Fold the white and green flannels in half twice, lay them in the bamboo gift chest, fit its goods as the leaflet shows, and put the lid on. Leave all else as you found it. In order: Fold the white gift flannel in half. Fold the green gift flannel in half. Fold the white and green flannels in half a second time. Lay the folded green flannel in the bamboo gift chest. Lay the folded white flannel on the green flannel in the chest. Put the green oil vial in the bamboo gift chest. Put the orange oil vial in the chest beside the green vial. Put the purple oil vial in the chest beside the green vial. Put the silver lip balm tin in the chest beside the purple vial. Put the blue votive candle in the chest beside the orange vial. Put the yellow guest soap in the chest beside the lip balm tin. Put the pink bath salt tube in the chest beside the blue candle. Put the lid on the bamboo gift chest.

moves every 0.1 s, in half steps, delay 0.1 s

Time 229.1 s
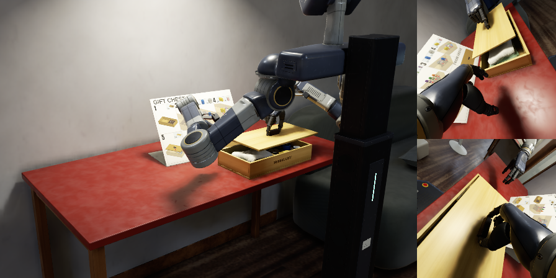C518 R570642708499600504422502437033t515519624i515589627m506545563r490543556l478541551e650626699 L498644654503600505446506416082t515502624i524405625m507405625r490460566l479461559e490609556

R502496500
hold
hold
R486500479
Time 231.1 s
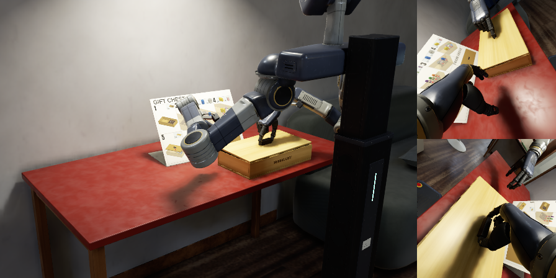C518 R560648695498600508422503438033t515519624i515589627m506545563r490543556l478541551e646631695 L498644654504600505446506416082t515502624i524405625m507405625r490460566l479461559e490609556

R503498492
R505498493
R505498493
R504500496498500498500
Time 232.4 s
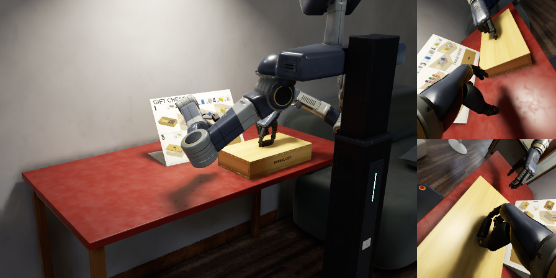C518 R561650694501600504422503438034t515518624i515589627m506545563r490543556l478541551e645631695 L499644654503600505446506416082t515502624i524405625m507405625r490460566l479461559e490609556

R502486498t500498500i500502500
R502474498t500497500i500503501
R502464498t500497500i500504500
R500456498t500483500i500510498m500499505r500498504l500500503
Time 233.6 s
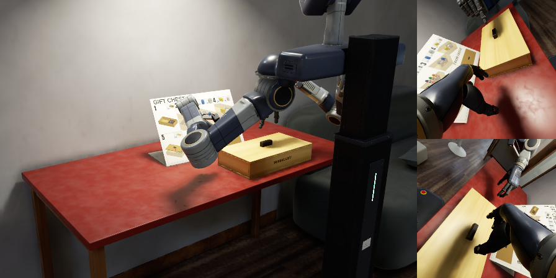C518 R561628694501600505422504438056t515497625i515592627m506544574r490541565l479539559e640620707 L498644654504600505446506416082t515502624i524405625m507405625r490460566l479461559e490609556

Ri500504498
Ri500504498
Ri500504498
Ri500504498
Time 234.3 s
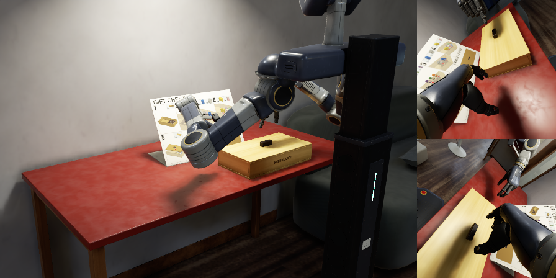C518 R561628694501600505422504438056t515497625i515592627m506543574r490541566l479539559e640621707 L498644654503600505446506416082t515502624i524405625m507405625r490460566l479461559e490609556

Ri500504498
Ri500504498
Ri500505498
Ri500505498
Ri500505498
Ri500504498
Ri500504498
Ri500504498
Ri500504498
Ri500504498
Ri500504498
Ri500504498
Ri500504498
Ri500504498
Ri500504498
Ri500505498
Ri500505498
Ri500505498
Ri500504498
Ri500504498
Ri500504498
Ri500504498
Ri500504498
Ri500504498
Ri500504498
Ri500504498
Ri500504498
Ri500504498
Ri500505498
Ri500505498
Ri500505498
Ri500504498
Ri500504498
Ri500504498
Ri500504498
Ri500504498
Ri500504498
Ri500504498
Ri500504498
Ri500504498
Ri500505498
Ri500505498
Ri500505498
Ri500504498
Ri500504498
Ri500504498
Ri500504498
Ri500504498
Ri500504498
Ri500504498
done
